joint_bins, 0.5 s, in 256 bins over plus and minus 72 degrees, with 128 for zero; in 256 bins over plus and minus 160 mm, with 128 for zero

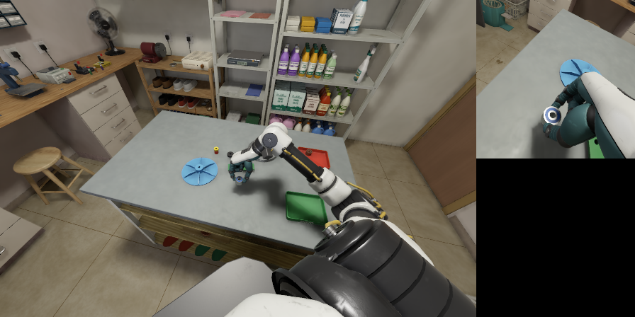R joints 8 49 117 82 -83 -14, 400 -275 928, -20 20 -96, 71 71 0, 12, tips 15 28 124, 15 64 125, 7 45 63, -10 43 56, -22 42 51. Torso joints 358. Base. Head -33 45. Camera 74 -49 1460, 57 -38 -73, -54 -84 1

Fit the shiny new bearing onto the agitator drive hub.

137 146 117 137 137 141 0 128 128 128 128 128 128 128 128 128 128 128 128 128 128 128 128 128 128 128 128 128
